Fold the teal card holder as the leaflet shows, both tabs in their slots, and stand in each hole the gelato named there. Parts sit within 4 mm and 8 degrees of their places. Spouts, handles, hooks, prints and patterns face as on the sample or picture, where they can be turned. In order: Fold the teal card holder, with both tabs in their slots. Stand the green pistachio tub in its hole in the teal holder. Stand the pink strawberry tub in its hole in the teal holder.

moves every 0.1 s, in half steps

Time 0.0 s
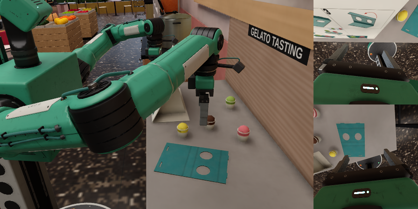C526 R531590415499600500487500401110e477546340 L496598533499600500487500401110e435561600

R498498499500500500493 L498498499500500500493
R491508496499500496500 L495492476500508500500
R482526495500498492482 L491484442500520500490e535466484
R472542496500498487500 L498484409500532500500
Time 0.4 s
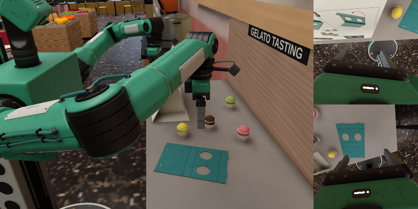C526 R529594415503600499488500401110e476547338 L496596525499600500477500403093e438558598

R466552497499500484471 L511494388499542502491
R464556506499498484500 L527506384499546502500
R464556513499498484487 L540518386499546502490e595432425
R464552519499498484500 L548526392497544503500e594446416
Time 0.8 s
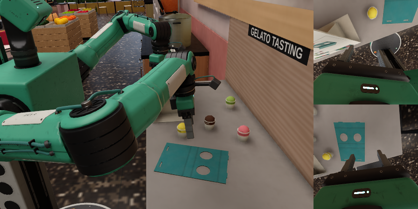C526 R521606417516599499489501401070e475551333 L503598501497600500446498416074e457542585

R462552519497498482489 L553532397496544501490e593464412
R464552521497498482500 L559536402498544501500
R466552525499498484490 L562542405498546501490
R466552527499498484500 L565546408498546501500
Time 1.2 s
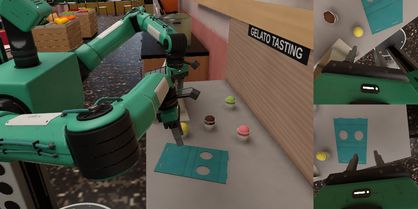C526 R514618422529596497490500400049e476554333 L516607480495600500421496439054e476537565

R467550528499498484495 L568550411496544501496e579518406
R467550530499498484500 L569552415496544501500e573524406
R470550532499498482500 L570554419498546501500e567534408
R473550535499498482500 L571556421498546501500e562544405
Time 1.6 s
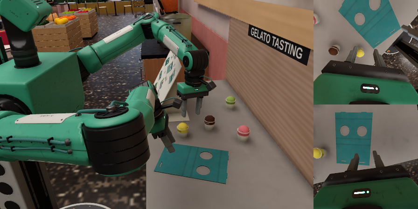C526 R508629429541591497491501400044e480557339 L531619462493600500405493469050e492542545

R473550537499498484500 L571560421498544499500e556550405
R476548538499498484500 L569564424498544499500e549556404
R478548540499498482500 L569566428498544501500e542560402
R483548542497498482500 L567570430498546501500e536564400
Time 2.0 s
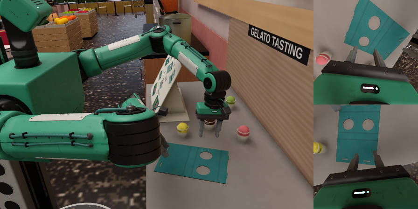C526 R503640437553585497493500400044e485563350 L545633445491600501400491501050e503554525

R491544546497498484500 L563572432498546499500
R498536544500498485500 L554568441498540499500
R505526538500498487500 L539558455499530498500
R505514524500500492500 L522536475499520498500
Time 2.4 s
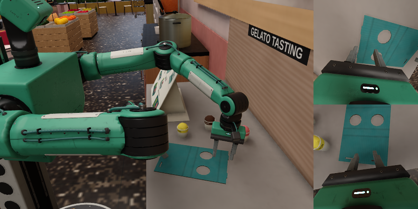C526 R504648446561579497494500400044e489569363 L555647433491600503404491528050e507567506

R501504510 L510514491
hold
hold
L499498502
hold
